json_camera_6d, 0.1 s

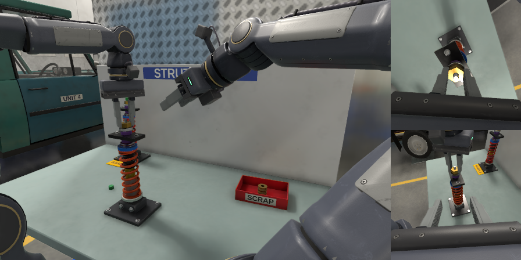R -48 -64 542, -68 37 64, 60 -22 77, 52. L -204 -24 676, 1 96 27, -86 14 -49, 26. Base. Camera 455, -1 -96 -27
{"right": {"position": [-0.048, -0.064, 0.542], "rotation": [-0.426, -0.901, 0.077, 0.601, -0.219, 0.768], "gripper": 0.052}, "left": {"position": [-0.204, -0.024, 0.676], "rotation": [0.514, 0.227, -0.827, -0.858, 0.143, -0.494], "gripper": 0.026}, "base": [0.000, 0.000, 0.000]}

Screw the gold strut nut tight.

{"right": {"position": [-0.048, -0.064, 0.543], "rotation": [-0.427, -0.901, 0.077, 0.601, -0.219, 0.768], "gripper": 0.052}, "left": {"position": [-0.205, -0.024, 0.678], "rotation": [0.207, 0.261, -0.943, -0.978, 0.060, -0.198], "gripper": 0.038}, "base": [0.000, 0.000, 0.000]}
